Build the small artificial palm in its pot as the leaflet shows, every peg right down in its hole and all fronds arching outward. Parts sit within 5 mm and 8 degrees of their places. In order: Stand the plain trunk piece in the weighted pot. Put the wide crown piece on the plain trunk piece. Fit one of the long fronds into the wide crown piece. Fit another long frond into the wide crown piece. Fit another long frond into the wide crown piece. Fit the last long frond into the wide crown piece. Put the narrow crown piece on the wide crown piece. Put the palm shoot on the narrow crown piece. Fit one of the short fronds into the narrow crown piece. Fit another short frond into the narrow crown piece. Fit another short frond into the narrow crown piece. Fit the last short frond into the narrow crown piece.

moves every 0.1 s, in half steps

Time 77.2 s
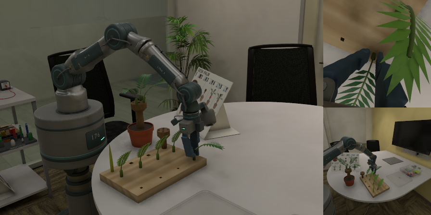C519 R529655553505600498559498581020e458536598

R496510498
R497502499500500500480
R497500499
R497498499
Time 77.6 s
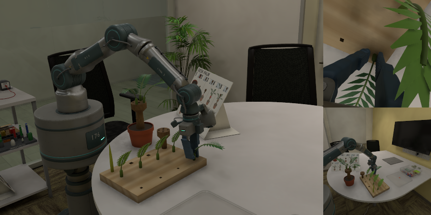C519 R528657552505600498559498581015e459537597

hold
hold
R497496499
hold
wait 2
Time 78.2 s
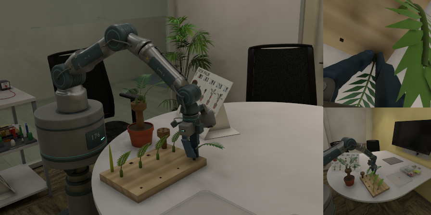C519 R528657553506600498559498581011e459537597

R497478502
R497456502
R498434501498502501500
R500424500500506500500
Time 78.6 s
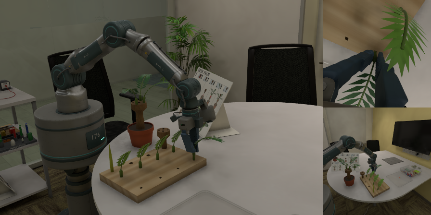C519 R528651552506600498559498581011e457533599

R502406496500518500500
R501392494500532500500
R497386499500550500500
R489390509500562500500
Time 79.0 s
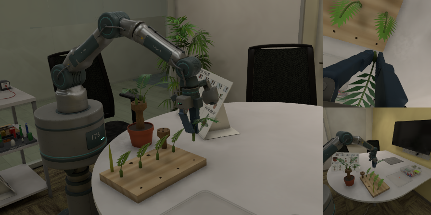C519 R529630551506600497573498569011e452524602

R474396523498568501500
R461404536498570501500
R451414550498570501500
R443426559498570501500
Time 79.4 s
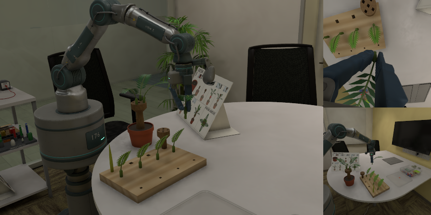C519 R522609557503600494597499524011e443510611

R435438566500570500500
R430446569501570502500
R429452572501568502500
R429458575499568503500
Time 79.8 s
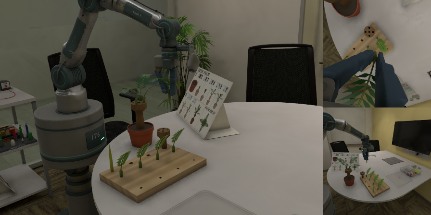C519 R507595572499600493594498465011e429497622

R425464577501570502500
R424470578501570502500
R424476578501570502500
R425482580501570502500
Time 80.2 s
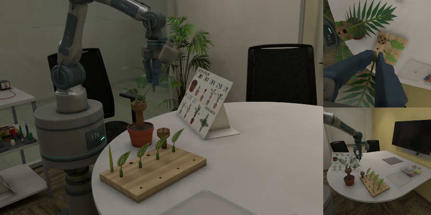C519 R492589586495600493568498427011e414489632

R423490581501570502500
R421498582502568503500
R423516581504566502500
R429534575503560501500
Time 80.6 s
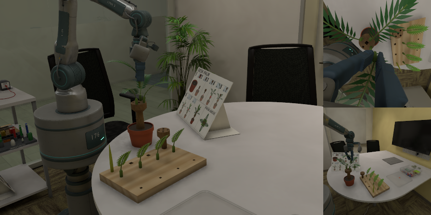C519 R474588605492600498517499401011e399484641

R446554557503544501500
R464566537503526501500
R484560517501512502500
R494544506
